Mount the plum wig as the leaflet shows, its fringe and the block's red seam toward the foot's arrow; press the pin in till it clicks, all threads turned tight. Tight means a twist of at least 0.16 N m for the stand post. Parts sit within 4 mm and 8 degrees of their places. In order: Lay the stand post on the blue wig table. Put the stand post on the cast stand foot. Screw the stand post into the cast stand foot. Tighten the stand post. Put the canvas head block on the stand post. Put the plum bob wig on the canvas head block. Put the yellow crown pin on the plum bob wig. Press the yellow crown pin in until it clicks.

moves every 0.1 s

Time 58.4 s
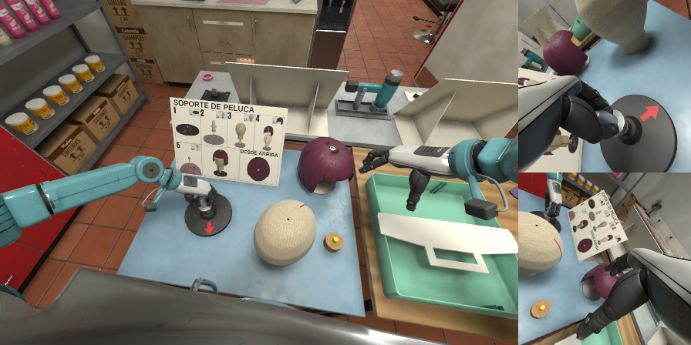C554 R568595309500600500443500582096t515488623i521606624m504606625e628562236 L454654330500600501401500487016t516470624i521439625m504439625e389576279 E510554

L499501500500552500500
L499500501499555501500t499490497
L499500501499555501500
L499500501499555501500
L499500501500556501500
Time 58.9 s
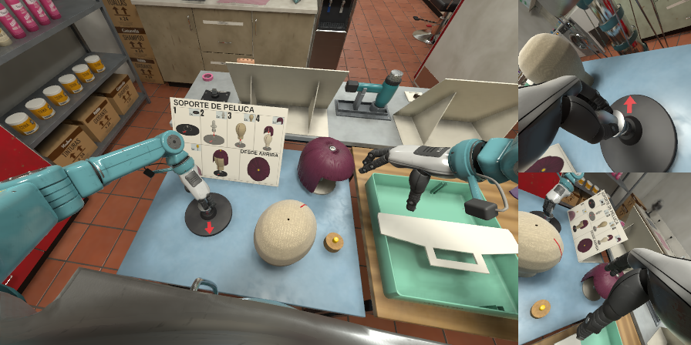C554 R568595309500600500443500582096t515488623i521606624m504606625e628562236 L454654330501600501432500574016t516470624i521439625m504439625e407579294 E510554

L500500501500556502500e543491527
L500500501500555502500
L500500501500555502500
L501500501500552502500t498492498i500506498m500503499
L501500501500534502500t499497500i500502500m500501500
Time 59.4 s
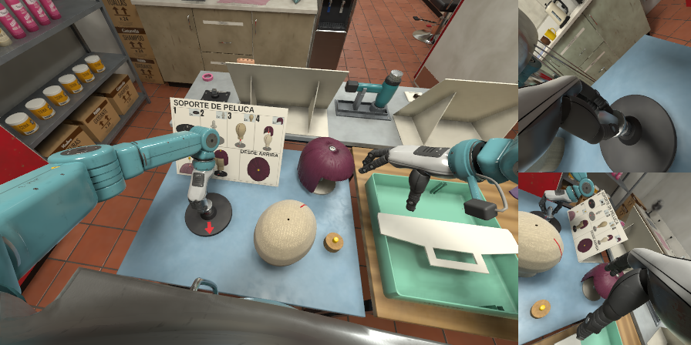C554 R568595309500600500443500582096t515488623i521606624m504606625e628562236 L453654330501600501523499597016t516471624i521439625m504439625e425576303 E510554

L501500501500514501500t500501500i500499500m500499500
Lt500501500i500498500m500498500
Lt500502500i500498500m500498500
L500500500t500502500i500498500m500497500
Lt500504500i500495500m500494500
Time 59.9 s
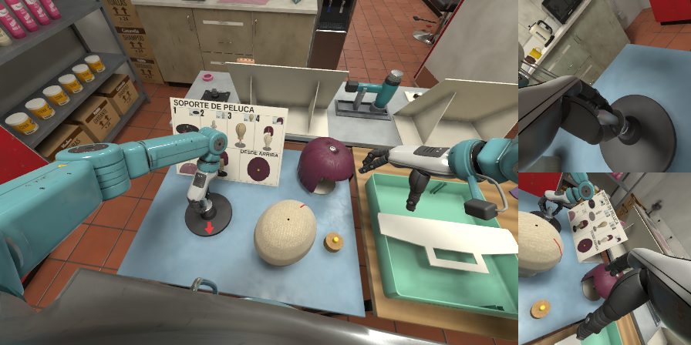C554 R568595309500600500443500582096t515488623i521606624m504606625e628562236 L453654330500600501535499594022t516473624i522436625m504436626e426575304 E510554

Lt500503500i500495500
Lt500501500
L500500500500499500500
L500500500500482500500
L500500499500461500500e486501496
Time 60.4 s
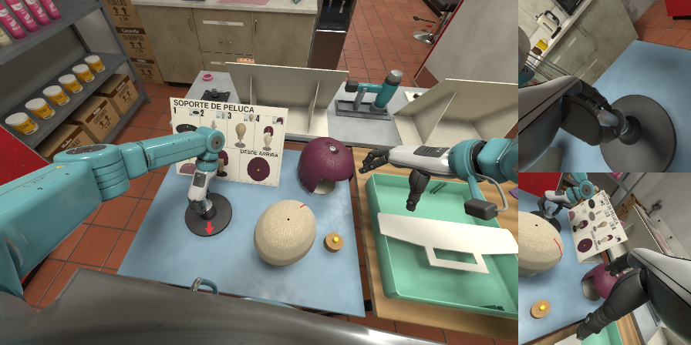C554 R568595309500600500443500582096t515488623i521606624m504606625e628562236 L453654330500600501518499598029t516475624i522431625m504431626e425576303 E510554

L500500499500449499500
L500500499500446499500
L500500499500445499500
L500500499500445499500e458503477
L500500500500445499500
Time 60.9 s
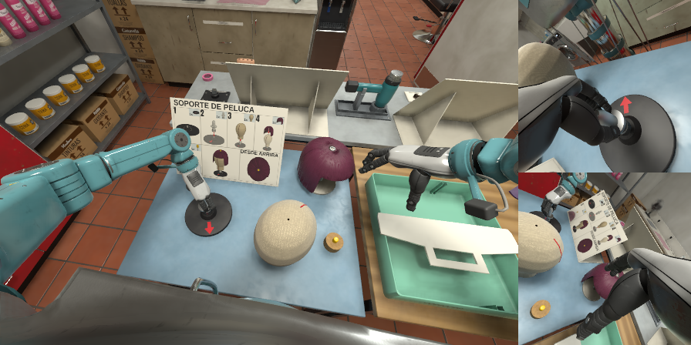C554 R568595309500600500443500582096t515488623i521606624m504606625e628562236 L454654330499600501429499570029t516475624i522431625m504431626e409578296 E510554

L500500500500445499500
L501500499501445499500
L501499499501445499500
L501499500501449499500e469490474
L501500500501455499500
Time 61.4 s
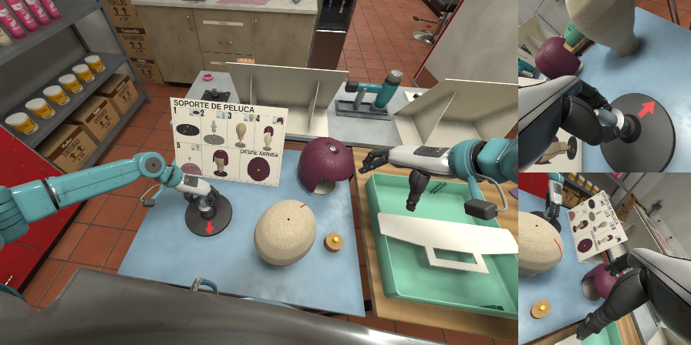C554 R568595309500600500443500582096t515488623i521606624m504606625e628562236 L453654330498600500402498483029t516475624i522431625m504431626e390576280 E510554

L502500499501459498500e485501478
L503499498501460498500e493517469
L503499499501460499500e503532461
L503499500501457499500e514542455
L501500501501451500500
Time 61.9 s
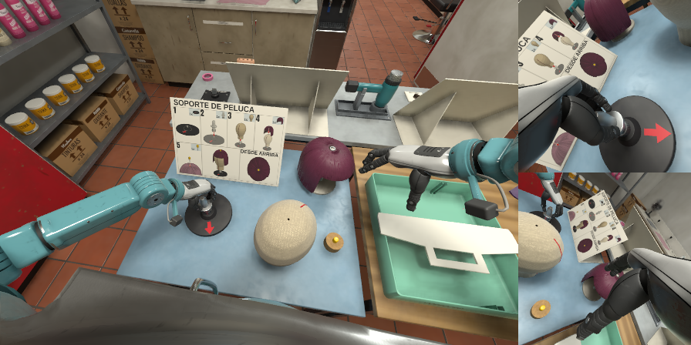C554 R568595309500600500443500582096t515488623i521606624m504606625e628562236 L455654329500600500440500420029t516475624i522431625m504431626e388586264 E510554

L499500502501446500500
L498500502501444500500
L499500501501444501500t499494500i500505500m500506500
L500500500500445501500
L500500500500445501500i500506500m501506500
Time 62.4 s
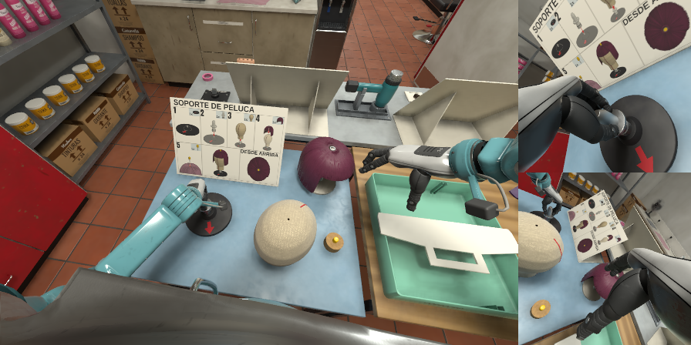C554 R568595309500600500443500582096t515488623i521606624m504606625e628562236 L454654330501600500533500406021t514472625i522435626m504436626e414607248 E510554

L501500500500445501500t500501500i500506500m501506500e556512513
L502499500500454501500t501500500i500506500m500506500e533503525
L501499500500475501500t501497499i499502499m500501499
L501500499t501491498i499503498m500502498
Lt501487497i499505498m500503498
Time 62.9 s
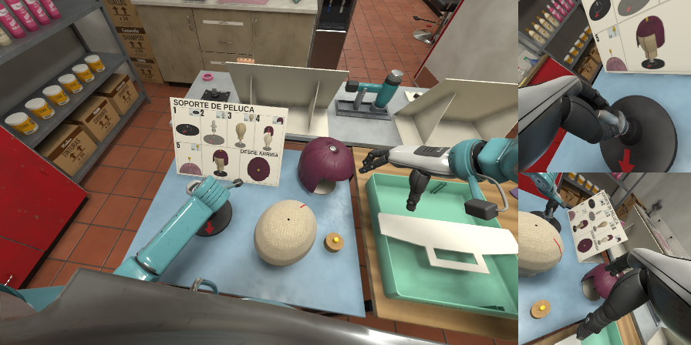C554 R568595309500600500443500582096t515488623i521606624m504606625e628562236 L454654330500600501576500435018t515471624i521437625m504438626e430610253 E510554

Lt501487497i499507498m500505498
L500500500500503500500i499508498
L500500500500520500500t501489497
L499500500500540500500e452490494
L500500500500552500500
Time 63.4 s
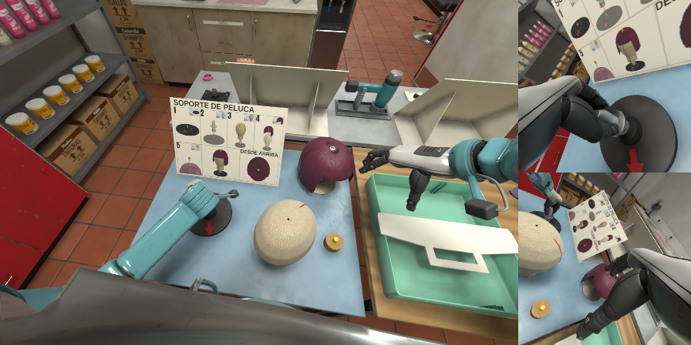C554 R568595309500600500443500582096t515488623i521606624m504606625e628562236 L454654330500600501546501411017t516470624i521438626m504439625e421608252 E510554

L500500500499555500500
L500500499499555500500e439466512
L500500499500555500500t498489496
L501500499500556500500
L500500499499555499500
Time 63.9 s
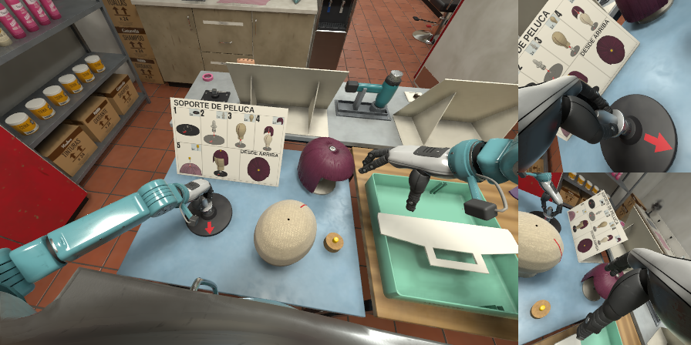C554 R568595309500600500443500582096t515488623i521606624m504606625e628562236 L454654330499600501450500413017t515470624i521438626m503439625e392591259 E510554

L499500499499548499500
L499500500499541499500
L498500500499538500500
L498500500499538500500
L498500501500539500500
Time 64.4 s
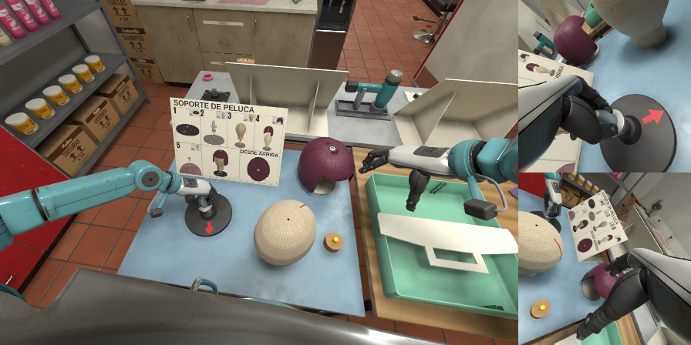C554 R568595309500600500443500582096t515488623i521606624m504606625e628562236 L454654330499600500405500469016t515470624i521438626m503438625e386576276 E510554

L498500501500541500500
L499500500499547500500t498490497
L499500501499552501500
L499500501499555501500
L499500501500556501500
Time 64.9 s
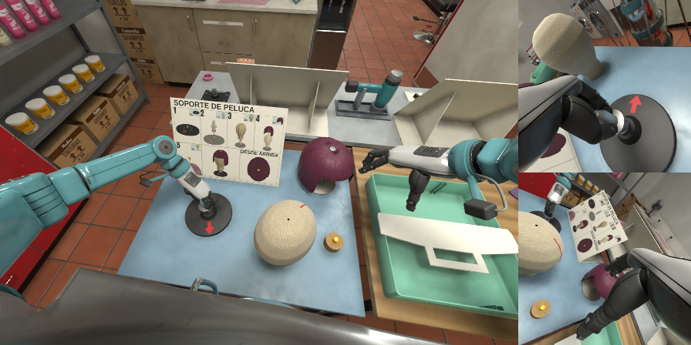C554 R568595309500600500443500582096t515488623i521606624m504606625e628562236 L453654330501600501416500554016t515469624i521438626m503438625e400579288 E510554

L499499501500556501500e543496533
L500499501500555502500
L500499501500555502500e542492526
L500499501500555502500
L500499501500555502500
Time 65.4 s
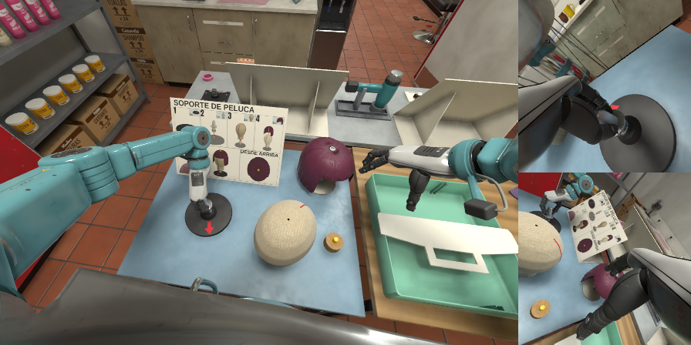C554 R568595309500600500443500582096t515488623i521606624m504606625e628562236 L453654330501600501499499600017t514470624i521438626m503438625e420576302 E510554

L500499501499549502500t499493499i500505499m501503499
L500499500499530501500t500498500i500501500m500501500
Lt501500500i500499500m500499500
L500500500501502500500t500501500i500498500m500498500
Lt500501500i500497500m500498500
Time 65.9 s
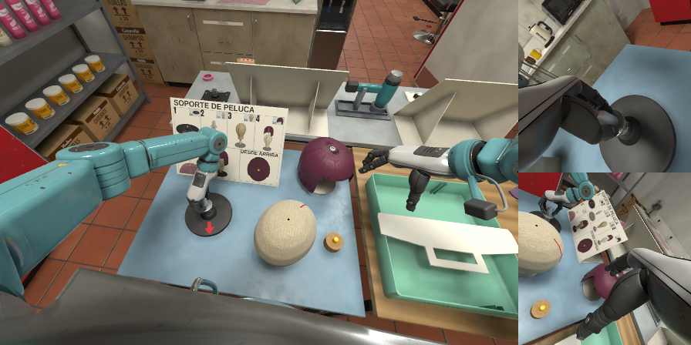C554 R568595309500600500443500582096t515488623i521606624m504606625e628562236 L453654330500600501535499594020t514472624i521436626m504437626e426575304 E510554

Lt500502500i500497500m500497500
Lt500504500i500496500m500496500
Li500496500m500496500
Lt500501500m500496500
L500500500500498500500t501499500i500499500m500499500
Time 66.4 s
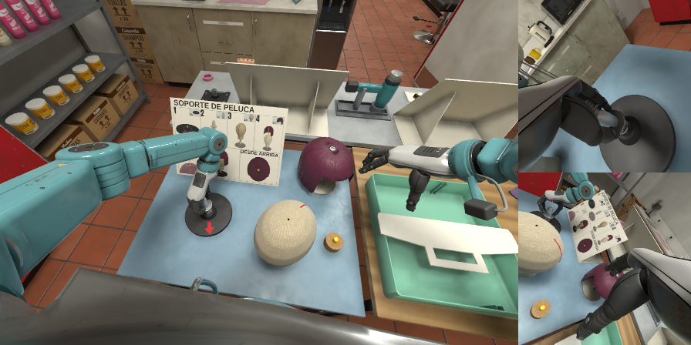C554 R568595309500600500443500582096t515488623i521606624m504606625e628562236 L453654330500600501535499594029t514475624i521431626m503431626e426575304 E510554

L501500500500483500500t501505500i500495500m500494500
L501500500500465500500t501511500i500489499m501489499e489501497
L501500500500454500500t500515500i500486499m501485499
L501500500500450499500i500489500
L501500500500450499500
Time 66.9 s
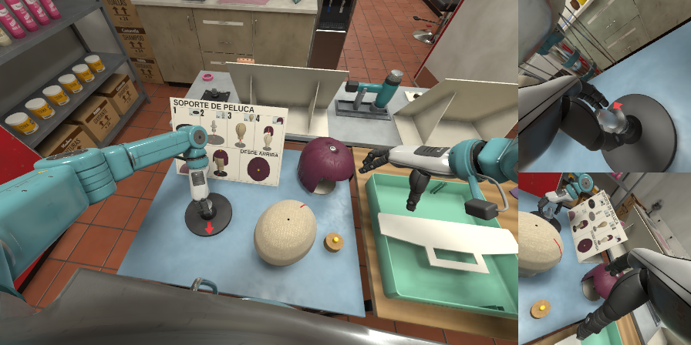C554 R568595309500600500443500582096t515488623i521606624m504606625e628562236 L454654330500600501467499594057t515489624i521417625m504417625e419576301 E510554

L500500500500452499500e464502482
L500499500500467499500
L500499500500485499500
L501501500500491500500
L500504500500488500500
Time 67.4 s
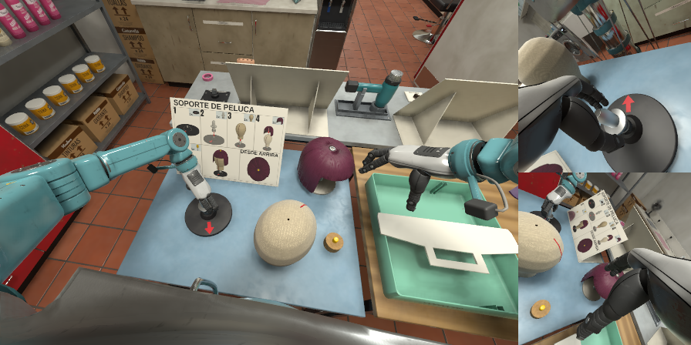C554 R568595309500600500443500582096t515488623i521606624m504606625e628562236 L454654330499600500429499571059t515490624i521416626m504416625e408577295 E510554

L499507500500485499500
L499508500500485499500
L500507500500488500500
L501504500501492500500
L500502500501495500500
